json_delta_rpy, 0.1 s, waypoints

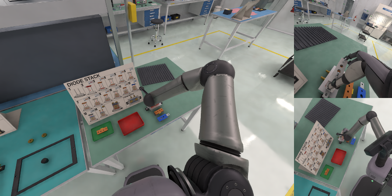R 529 -214 103, 46 9 -88, 20 -98 1, 55, tips 12 -7 104, 13 84 105, 6 37 53, -9 36 47. Base. Head -18 52. Camera 122 -24 673, 58 -19 -79, -31 -95 0

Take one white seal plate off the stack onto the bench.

{"arm": {"position": {"x": 0.0, "y": 0.0, "z": 12.0}, "rotation": {"roll": 0.5, "pitch": 0.2, "yaw": 0.0}, "grip": 0.50, "thumb": {"thumb_x": 0.4, "thumb_y": 16.1, "thumb_z": 2.6}, "index": {"index_x": 0.4, "index_y": -14.4, "index_z": 2.3}, "middle": {"middle_x": 0.0, "middle_y": 0.1, "middle_z": 0.0}, "ring": {"ring_x": 0.0, "ring_y": 0.0, "ring_z": -0.1}}, "head": {"pan": 0.0, "tilt": -0.2}}
